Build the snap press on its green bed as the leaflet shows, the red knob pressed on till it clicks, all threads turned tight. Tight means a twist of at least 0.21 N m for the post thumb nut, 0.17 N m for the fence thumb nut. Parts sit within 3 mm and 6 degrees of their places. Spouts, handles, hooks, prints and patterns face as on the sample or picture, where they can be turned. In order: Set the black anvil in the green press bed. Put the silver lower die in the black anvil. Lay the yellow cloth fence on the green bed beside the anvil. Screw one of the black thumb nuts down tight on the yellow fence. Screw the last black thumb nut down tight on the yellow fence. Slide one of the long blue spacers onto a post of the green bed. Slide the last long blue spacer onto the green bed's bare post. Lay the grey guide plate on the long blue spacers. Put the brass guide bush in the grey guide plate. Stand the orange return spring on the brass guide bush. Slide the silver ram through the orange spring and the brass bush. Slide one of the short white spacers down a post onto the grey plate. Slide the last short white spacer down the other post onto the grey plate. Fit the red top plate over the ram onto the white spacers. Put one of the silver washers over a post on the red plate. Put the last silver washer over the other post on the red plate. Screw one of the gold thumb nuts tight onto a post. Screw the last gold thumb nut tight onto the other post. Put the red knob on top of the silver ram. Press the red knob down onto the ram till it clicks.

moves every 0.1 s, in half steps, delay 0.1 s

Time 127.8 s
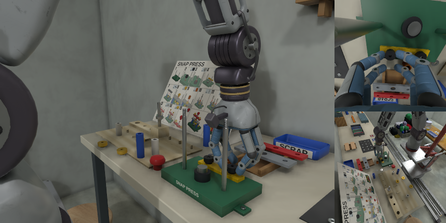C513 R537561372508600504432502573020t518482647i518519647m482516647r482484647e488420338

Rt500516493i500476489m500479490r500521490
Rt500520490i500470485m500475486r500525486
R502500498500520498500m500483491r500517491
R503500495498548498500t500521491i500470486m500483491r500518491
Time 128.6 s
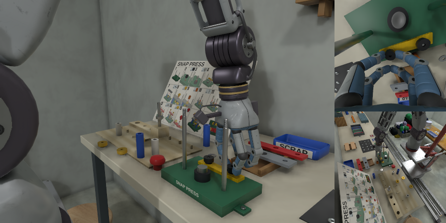C513 R538561370511599498479505598017t518484646i518517646m482505642r482495642e487421339

R499500486497610494500
R495498487497614493500
R493498487497618493500
R491498487495620493500
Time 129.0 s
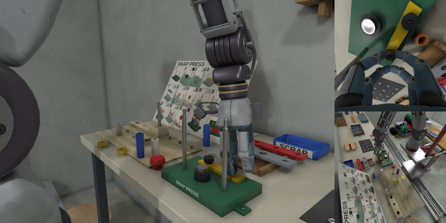C513 R537560367509599488553506585017t518484646i518517646m482505642r482495642e488421340

R488500490497622494500
R487500494497622494500
R485500497497622494500
R485500499497622494500
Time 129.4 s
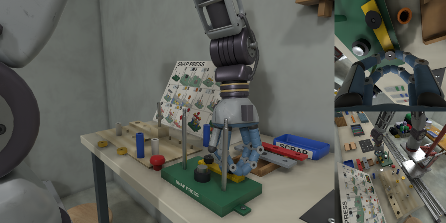C513 R534560365500598481598504518017t518484647i518517646m482505642r482495642e489423342

R486500503497622493500
R487500505497620494500
R487500509497620494500
R490500510497622494500
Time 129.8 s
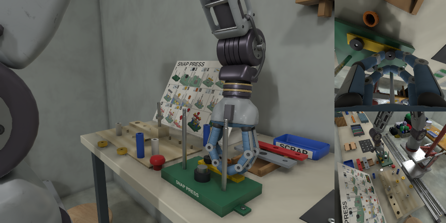C513 R531560366488598484579499439017t518484647i518516646m482505642r482495642e491424342

R492500512495622493500
R494502513497622493500
R497502515497620493500
R501502514497622494500
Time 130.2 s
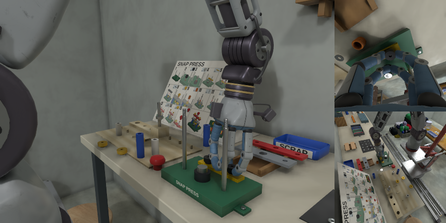C513 R530561369483598494507495400017t518484647i518517647m482505642r482495642e492424340

R505502513497622494500
R507502513497622494500
R508502511497610494500
R505500505497570496500
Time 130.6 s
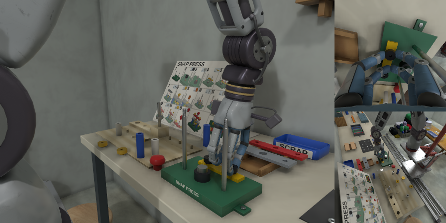C513 R531561372487599505431495428017t518484646i518517647m482505642r482495642e492423338

hold
hold
Rt501520491i499472486r500516491
Rt500510496i500486494m500492496r500508496
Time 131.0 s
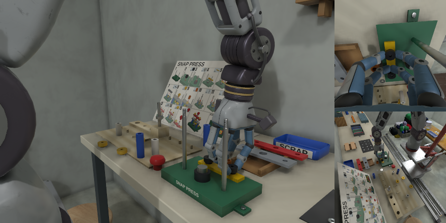C513 R531561373490599507417495444017t518484646i518517647m482505642r482495642e491422338

Rt499500500i500499500m500499500r500501500
R500498500t500499500i500501500m500501500r500499500
R500496500500494502500
R502494498500472502500t500500499i500501500m500501500r500500499
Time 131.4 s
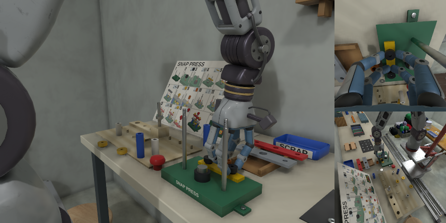C513 R531560373489599506418495443021t517482647i518519647m482507643r482493643e491422338

R503494493501444504500t500499500m500501500r500499500
R507496493503416504500t500495500i500504500m500506501r500494501
R511498494503398506500i500505499m500511502r500489502
R509500494503388506500t501497500m500512503r500488503
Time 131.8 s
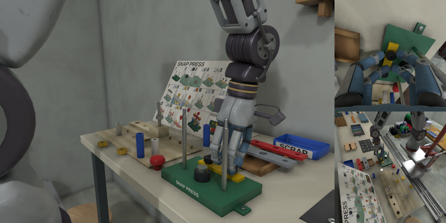C513 R532560371485599502449494414027t518479647i518522647m482510643r482490643e492423338

R503500495503386506500i500501499m500509502r500491502
R501500496503386506500i500499500m500506502r500494502
R501498496503386506500
R501500496503386506500r500498501
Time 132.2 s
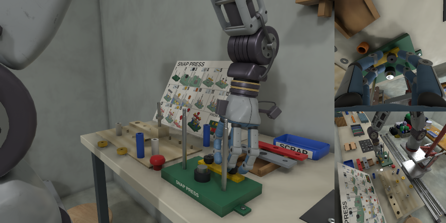C513 R533559370484598491526495403031t518477647i518524647m482521646r482479646e494424341

R501500496503386507500m500501500
R504500497503386507500r500499500
R506500497503386506500
R504500497503386506500
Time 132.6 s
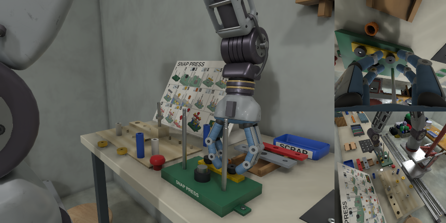C513 R534559369490598483587500451030t519477647i518523647m482522647r482478647e492425343

R504500499503386506500
R504500501503386506500
R504500501503386506500
R504502501503386507500
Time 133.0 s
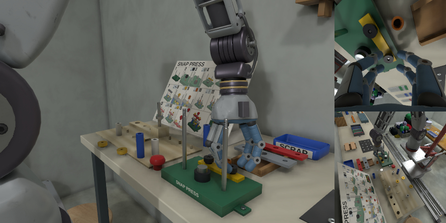C513 R535559369501598481596504528030t519477647i518523647m482523646r482477647e489423344

R505500503503388507500
R505500503503388506500
R503500504503386506500
R501500504503388506500
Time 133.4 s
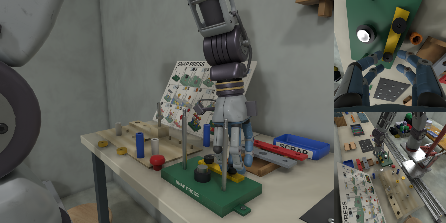C513 R536560370510599488548506587030t519477647i518523647m482523646r482477647e487421342

R501500506503394506500
R501500504503400506500
R505504503503402506500
R505504503503408506500
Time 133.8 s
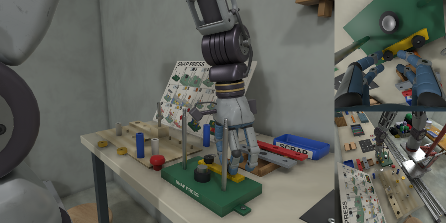C513 R536560371511599498478504597030t519477647i518523647m482523646r482477647e486420339

R503508506503418504500
R501506506501438504500
R499504504500466502500
hold
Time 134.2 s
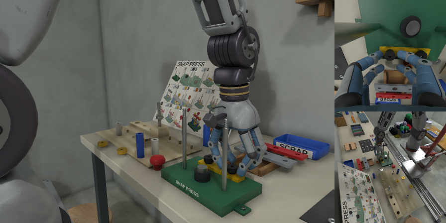C513 R537561372508600504433502574030t519477647i518523647m482523646r482477647e488420338

R500500500
hold
Rt500502500i500498500m500499500r500501500
Rt500505500i500495500m500495500r500505500
Rt500505500i500495500
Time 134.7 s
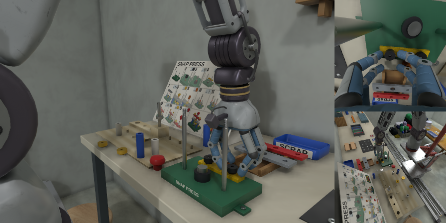C513 R537561372508600504432502573029t519477647i518523647m482522646r482477647e488421338

Rt500505500i500495500m500495500r500505500
Rt500501500i500495500m500495500r500505500
Ri500499500m500495500r500505500
Rt500507497i500490496m500492497r500508497
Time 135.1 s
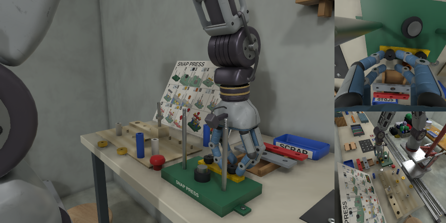C513 R537561372508600504432502573021t519482647i518519647m482517647r482482647e488421338

Rt500516494i500479491m500483492r500517492
R500500498500504500500t500522490i500470485m500475486r500525486
R501500496500526498500m500481490r500519490
R503500493497554496500t500521490i500470485m500483491r500517491
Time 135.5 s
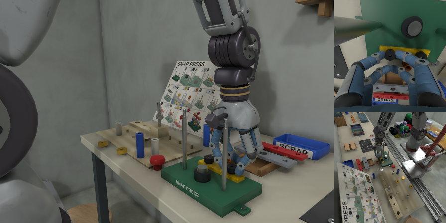C513 R537561372508600504433502574018t519483646i518517646m482505642r482494642e488421338

R504498491497576496500
R504498489497588496500
R504498487497598494500
R501498485497604494500
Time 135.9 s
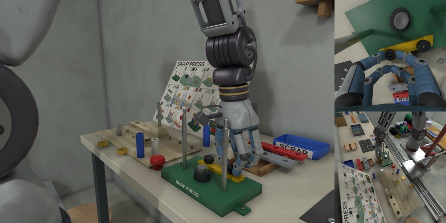C513 R538561370511599499473504596017t518484646i518517646m482505642r482495642e487421339

R499498486497610494500
R495498487497616494500
R491498487495620493500
R489498488495620493500
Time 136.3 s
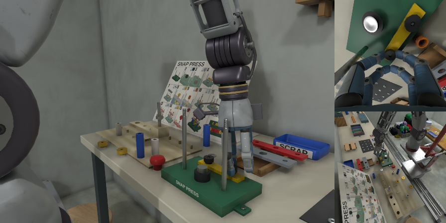C513 R537561367509599489546506589017t519484646i518517646m482505642r482495642e488421341

R488498490497620494500
R487498494497622494500
R485498497497622494500
R485500499497620493500
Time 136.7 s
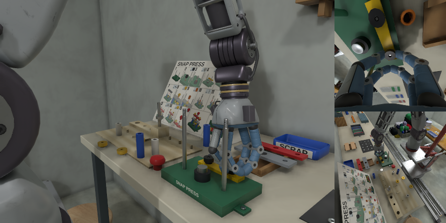C513 R535561365501598481597504526017t519484646i518517646m482505642r482495642e490423342

R486500503497620493500
R487500507497622494500
R487500509497622494500
R490500510497622494500
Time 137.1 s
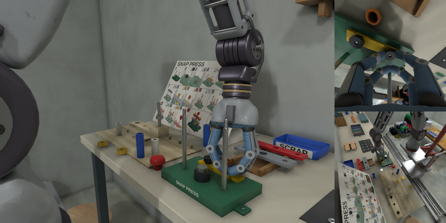C513 R531561366490598483584499446017t519484646i518517646m482505642r482495642e492424342

R492500512497620493500
R494500513497622493500
R499500515497622494500
R503500514497622494500
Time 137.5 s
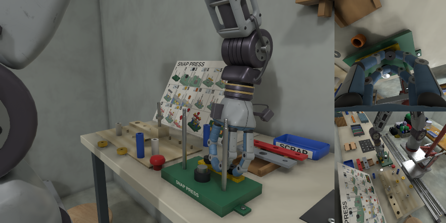C513 R529561369483598493516495401017t518484646i518517646m482505642r482495642e493424340

R505500513497620494500
R507500513495620493500
R508500509495608495500
R505500505497566496500
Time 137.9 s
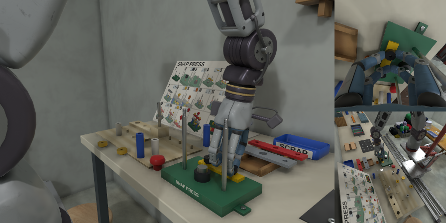C513 R531561372486599504438494422017t518484646i518517646m482505642r482495642e492423338

R502500502500526498500
hold
hold
R498498498t500514495i500479492m500489495r500511495
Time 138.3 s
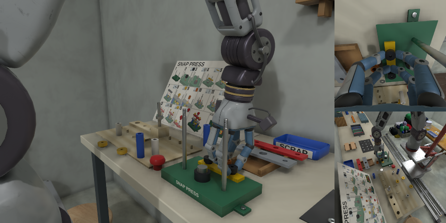C513 R531561373489599507417495444017t518484646i518517646m482505642r482495642e491422338

Rt500503499i500495499m500497499r500503499
R498496498t500499500i500501500m500501500r500499500
R500496498500494502500
R502494498500472502500t500500499i500501499
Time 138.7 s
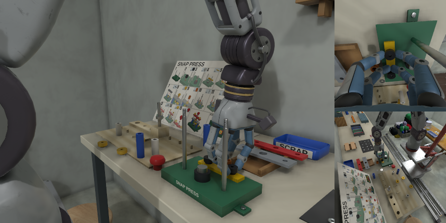C513 R531561373489599507418495443021t518481647i518518647m482507643r482493643e491422338

R505494495501444504500m500500499r500500499
R507494495503416504500t500498500i500503500m500503500r500497500
R511498494503398506500t500495500i500504499m500510502r500490502
R507500495503388506500i500504499m500512503r500488503
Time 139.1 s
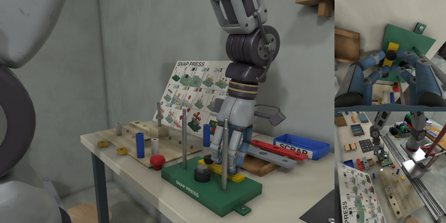C513 R532560371485599502449494414025t518481646i518522647m482509643r482491643e492423338

R505502495503386506500t500498500m500511503r500489503
R501500494503386506500i500500501m500507502r500493502
R501500496503386506500m500504501r500495501
R501500496503386506500r500497501
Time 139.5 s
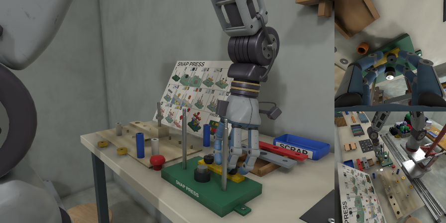C513 R533560370484598491526495403031t518477646i518524647m482521646r482479646e494425341

R501500496503386507500i500499500m500502501
R504500497503386507500
R504500497503386506500
R504500497503386506500
